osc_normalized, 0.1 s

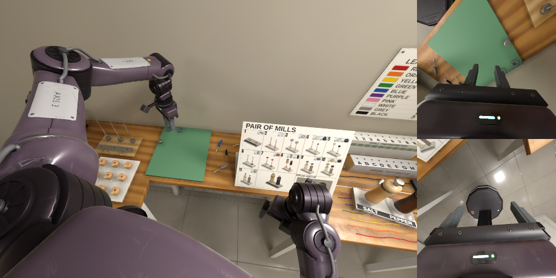R 371 -56 165, 0 0 -100, 0 -100 0, 110. L 508 511 179, 0 0 -100, 30 95 0, 37. Base. Head 33 49. Camera 120 46 755, 54 36 -76, 55 -84 0

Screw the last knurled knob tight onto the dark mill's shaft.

[0.000, 0.000, 0.000, 0.000, 0.000, 0.000, -1.00, -0.019, 0.094, -0.114, 0.000, -0.004, 0.019, 0.33, 0.000, 0.000, 0.000, 0.000, 0.000]
